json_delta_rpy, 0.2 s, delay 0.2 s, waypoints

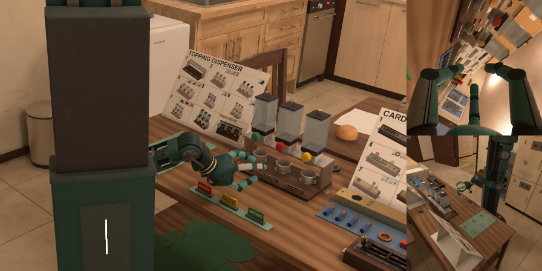R 45 -456 143, 18 -97 -16, 11 -14 98, 47, tips 0 -32 152, 28 16 152, -28 16 152. Base. Camera -1192 82 883, 86 -26 -43, -26 -96 6

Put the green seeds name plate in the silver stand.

{"arm": {"position": {"x": -21.6, "y": 4.0, "z": -8.5}, "rotation": {"roll": 4.6, "pitch": 27.6, "yaw": 26.9}, "thumb": {"thumb_x": 0.0, "thumb_y": -0.1, "thumb_z": 0.0}, "index": {"index_x": -0.2, "index_y": 0.4, "index_z": 0.0}, "middle": {"middle_x": 0.2, "middle_y": 0.4, "middle_z": -0.2}}}
